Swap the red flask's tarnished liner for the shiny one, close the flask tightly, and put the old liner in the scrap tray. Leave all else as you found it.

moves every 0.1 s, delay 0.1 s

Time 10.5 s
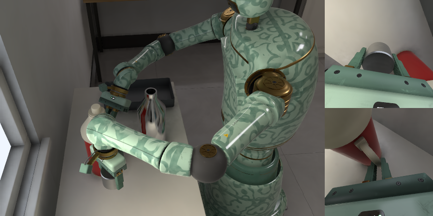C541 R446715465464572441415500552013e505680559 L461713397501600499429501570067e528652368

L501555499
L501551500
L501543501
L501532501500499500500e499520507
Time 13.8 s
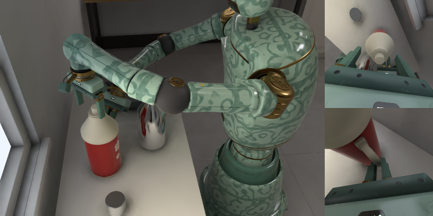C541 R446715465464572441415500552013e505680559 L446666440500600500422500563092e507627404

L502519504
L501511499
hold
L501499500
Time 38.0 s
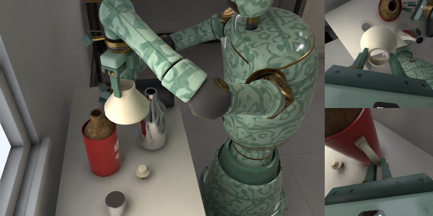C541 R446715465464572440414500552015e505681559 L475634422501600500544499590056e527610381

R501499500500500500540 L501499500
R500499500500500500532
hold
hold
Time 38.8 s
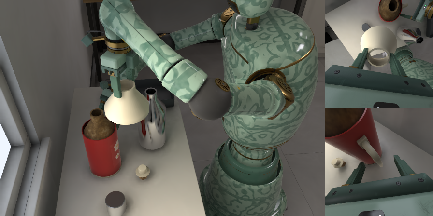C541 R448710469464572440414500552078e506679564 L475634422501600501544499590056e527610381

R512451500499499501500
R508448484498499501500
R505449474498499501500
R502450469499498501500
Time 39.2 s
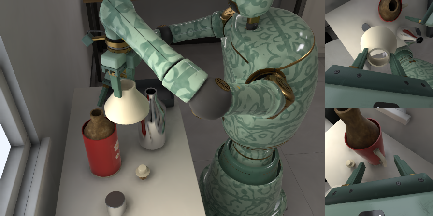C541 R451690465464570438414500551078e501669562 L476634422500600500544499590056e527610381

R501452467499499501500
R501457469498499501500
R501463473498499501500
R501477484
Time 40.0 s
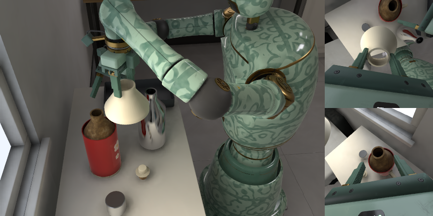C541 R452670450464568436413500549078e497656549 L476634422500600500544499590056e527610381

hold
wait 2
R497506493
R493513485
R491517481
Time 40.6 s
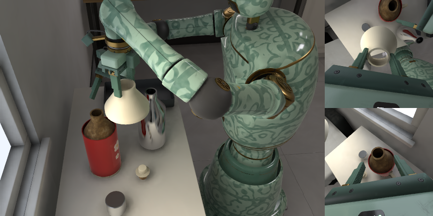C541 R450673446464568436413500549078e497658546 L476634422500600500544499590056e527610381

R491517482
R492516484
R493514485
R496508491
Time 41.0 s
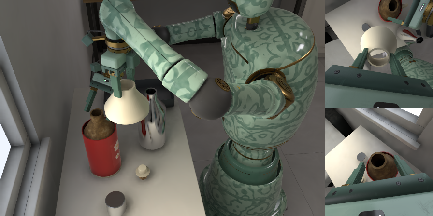C541 R446680440465568436413500549078e498660538 L476634422500600500544499590056e527610381

R499503497
hold
hold
R501499500500500501462
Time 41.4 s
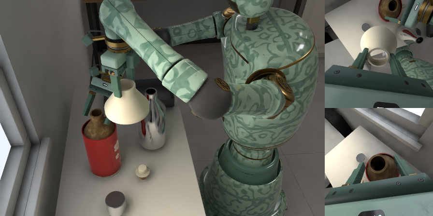C541 R446680439464568436413500549078e498660537 L476634422500600500544499590056e527610381

hold
R500499500500500500500
hold
R501498500
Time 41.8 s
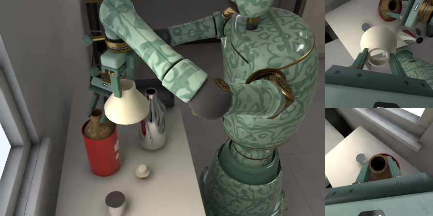C541 R446680439464568436413500549044e498660537 L476634422500600500544499590056e527610381

R501490500500500500495
R500478501
R500461500
R501447501
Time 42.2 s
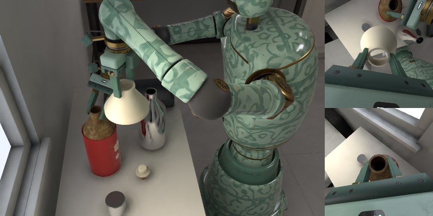C541 R445673439465569436413500549043e498655536 L475634422501600500544499590056e527610381

R501441500
R500441500
R500441500
R500441501
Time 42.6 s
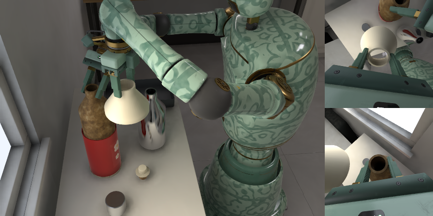C541 R446646439465569436413501549043e498639533 L475634422501600500544499590056e527610381

R500441500e509464484
R498443502
R492451513499501501500
R484460527
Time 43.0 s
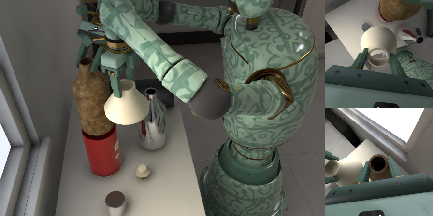C541 R445626441465569436413501549043e502624527 L476634422500600500544499590056e527610381

R477474540499502501500
R473486546
R471495549500501501500
R472501549500501501500
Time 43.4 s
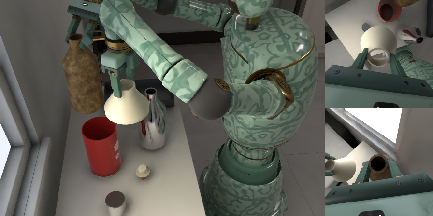C541 R434619459464568437413500550043e502619534 L475634422500600500544499590056e527610381

R474510547
R476520544500501500500
R480532537500502499500
R484542529
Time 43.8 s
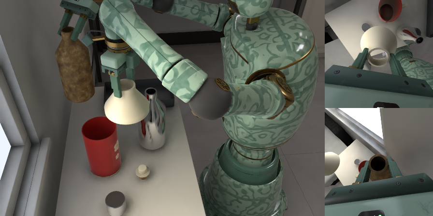C541 R424628478462568437414500552043e499625545 L475634422500600500544499590056e527610381

R491549518
R496553510500501500500e494542521
R500555504
R502555501
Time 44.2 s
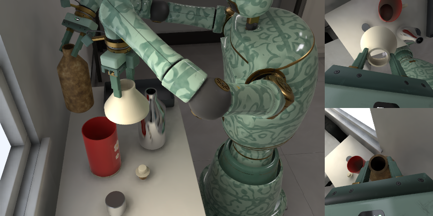C541 R420653483460568438415499553043e497642555 L475634422500600500544499590056e527610381

R503555500500500499500
R503554501
R502549501501501499500
R502542501
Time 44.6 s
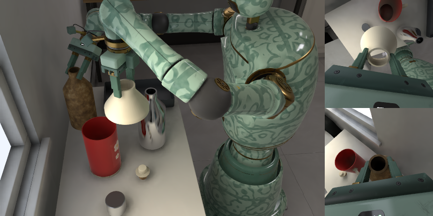C541 R420673483460568438416500554043e498657559 L475634422501600500544499590056e527610381

R502530500
R502519500
R501507500
hold
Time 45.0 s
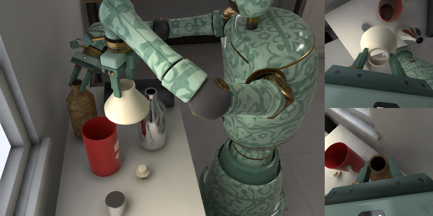C541 R421682483460568439416500554043e499662559 L476634422500600500544499590056e527610381

R501503500
hold
R501504500500500500534
hold
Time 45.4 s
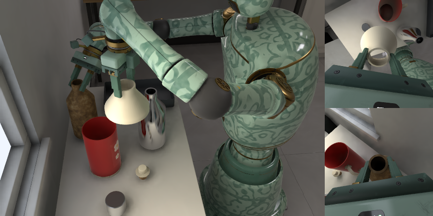C541 R421682483460568438416500554058e499662560 L476634422500600500544499590056e527610381

hold
hold
R502496501
R508486511
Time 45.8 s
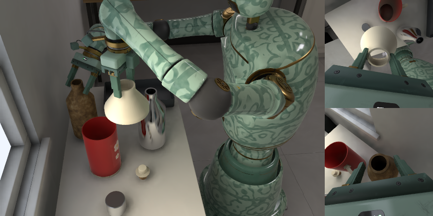C541 R421682483460568439416500554077e499662560 L476634422500600500544499590056e527610381

R516477521
R531474521500498500500
R545478515500496500500e510502535
R554486505500495499500
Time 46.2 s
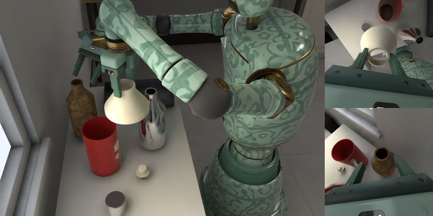C541 R432673490461568438415499552077e502661573 L476634422500600500544499590056e527610381

R558492498500494499500
R560496494500494499500
R561499492501495499500
R560500491500495499500
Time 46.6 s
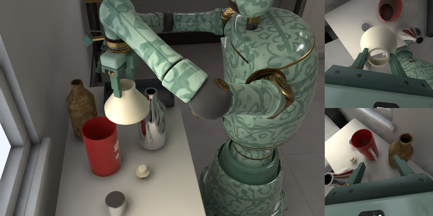C541 R459671488466568435411499546077e507663582 L476634422501600500544499590056e527610381

R560500490500495499500
R560500490500495499500
R560499490500495499500
R558500491500495500500
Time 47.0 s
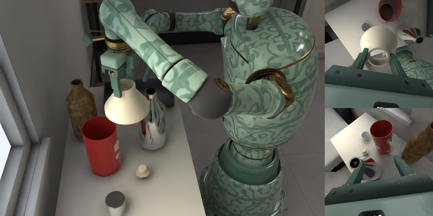C541 R483671483470568433408500540077e509665585 L476634422501600500544499590056e527610381

R552500492500495500500
R533500495
R514499498
R503500500500499499500
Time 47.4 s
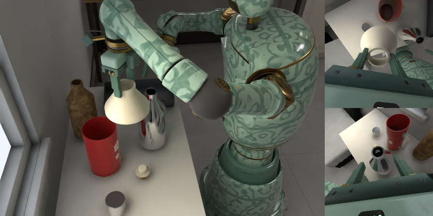C541 R494671481472568432407499537077e508665584 L476634422500600500544499590056e527610381

hold
hold
R497506492
R493514484
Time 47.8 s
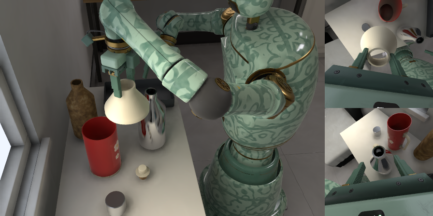C541 R494672480473568432407500537077e508665584 L476634422500600500544499590056e527610381

R492518480
R493516481
R494515482
R494515484
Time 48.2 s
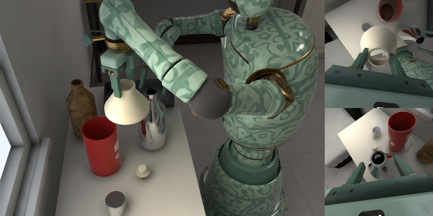C541 R490680471473568432407500537077e506670577 L476634422500600500544499590056e527610381

R496509491
R499503497
hold
hold
R501499500500500500462
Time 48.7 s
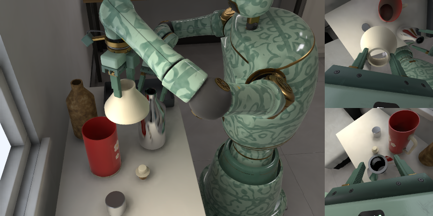C541 R489682470473568432407500537077e506671575 L476634422500600500544499590056e527610381

hold
hold
hold
R500497501
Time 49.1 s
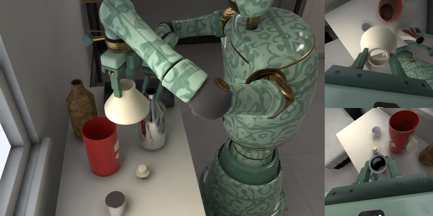C541 R489682470473568432407500537043e506671575 L476634422500600500544499590056e527610381

R500486500
R500472500500501500496
R501457500
R500447500499502501500
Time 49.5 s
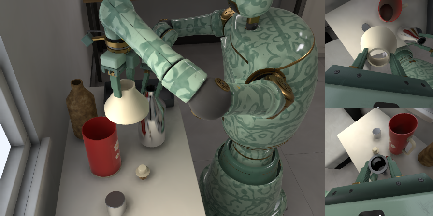C541 R489675470473569433407501537043e503664573 L475634422500600500544499590056e527610381

R499443500
R499443500500502501500e491464488
R499443500500502501500
R497443498499502501500
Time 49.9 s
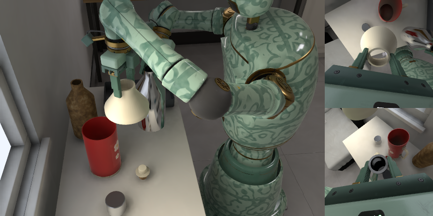C541 R489652470472569433408501539043e499649568 L475634422500600500544499590056e527610381

R492444495499502501500
R487447490499503501500
R478454484499503501500
R469462478499503501500
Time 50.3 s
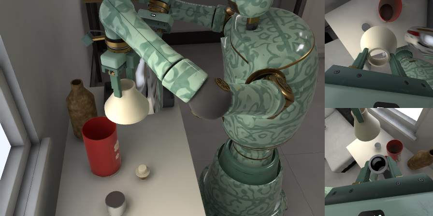C541 R485629467470569434409501542043e499632561 L476634422500600500544500590056e527610381

R462473473499503501500
R458482470
R456491468499502501500
R455498468500503501500
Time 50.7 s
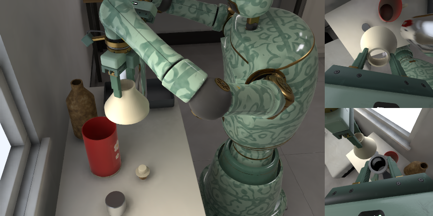C541 R469619456468569435410501545043e499625547 L475634422500600500544499590056e527610381

R455504468500503501500
R457508470
R465517476500502501500
R476525483500503501500
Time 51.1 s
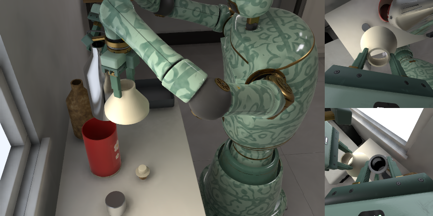C541 R450622443466568435412501547043e502623529 L475634422500600500544499590056e527610381

R488525492
R497521498
R501517501e495517504
R501515501
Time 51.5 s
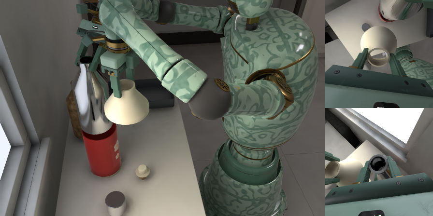C541 R445633440464568436413500549043e501629528 L475634422500600500544499590056e527610381

R501509500
hold
R501499501
hold
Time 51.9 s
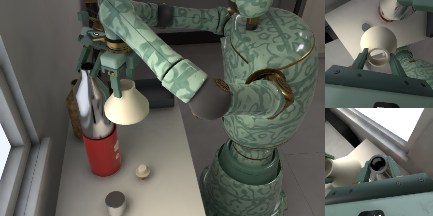C541 R445635439464568436413500549043e500632529 L476634422500600500544499590056e527610381

R501502501
R501516501
R501532501
R501541501
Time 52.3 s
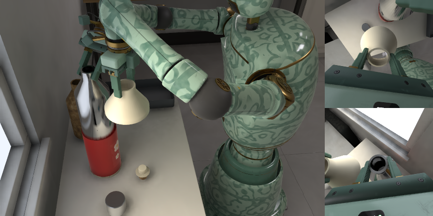C541 R445642439464568436413500549043e499637531 L476634422500600501544499590056e527610381

R501541501
R502541501
R502541500500499500500
R502541500
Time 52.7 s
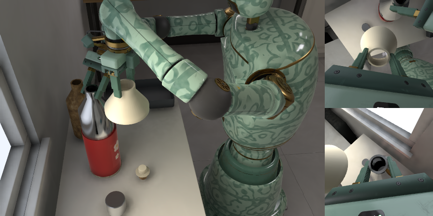C541 R445660439464568436413500549043e498649534 L475634422500600500544499590056e527610381

R502540501
R502537501
R502533501
R502525500
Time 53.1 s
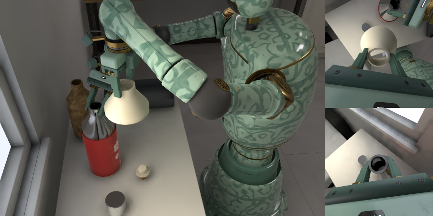C541 R445678440464568436413500549043e498659537 L475634422500600500544499590056e527610381

R502516500
R501507501
hold
hold
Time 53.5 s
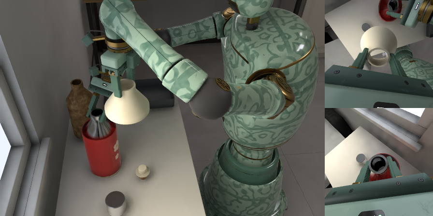C541 R445680440464568436413500549043e499662537 L476634422500600500544499590056e527610381

hold
R501503500501500500535
hold
hold
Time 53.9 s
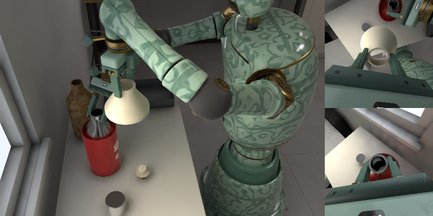C541 R445681440464568436413500549076e499662537 L476634422500600500544499590056e527610381

hold
R504493506
R510482517e498497517
R513483529
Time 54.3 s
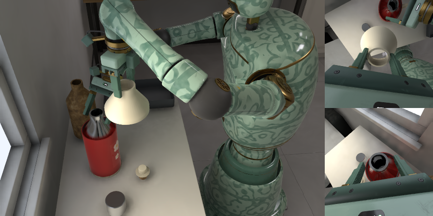C541 R448677444464568436413500549078e498661540 L475634422500600501544499590056e527610381

R513496539501501499500
R510516542502501498500
R506532540502501498500
R503541536502501498500
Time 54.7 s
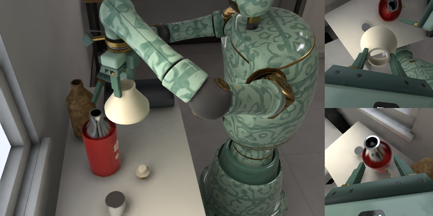C541 R451685460464570438414500550078e500666556 L475634422500600501544499590056e527610381

R501544534502501498500
R501543531502501499500
R501540528
R501529520501500499500
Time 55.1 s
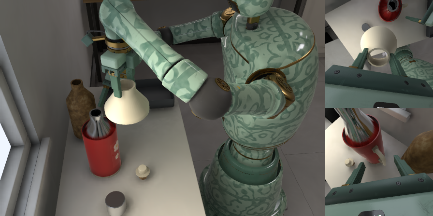C541 R451702473464572440414500551078e505676567 L475634422500600500544499590056e527610381

R500514510
hold
hold
hold
hold
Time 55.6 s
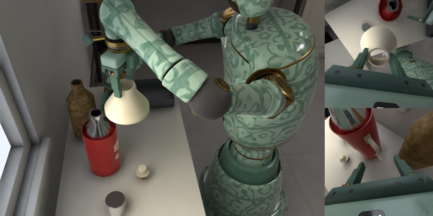C541 R451704474465572440414500551078e507677569 L476634422500600500544499590056e527610381

R497506494500501500460
R492513488500501501460
R491517486501500501460
R491516486500500501488
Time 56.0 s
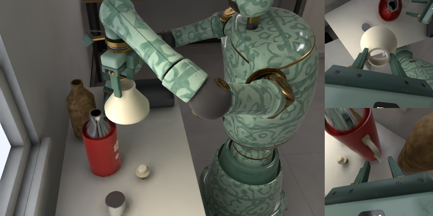C541 R448709470464572441414500552038e506679564 L475634422500600500544499590056e527610381

R492516487
R493514488
R496509492
hold
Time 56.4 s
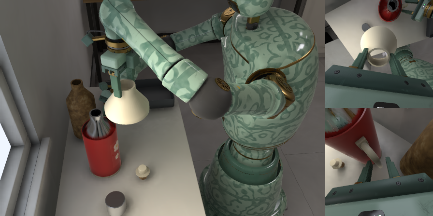C541 R445715465464572441415500552036e506681558 L475634422500600500544499590056e527610381

hold
hold
hold
hold
R500499501500500500464 L486504510
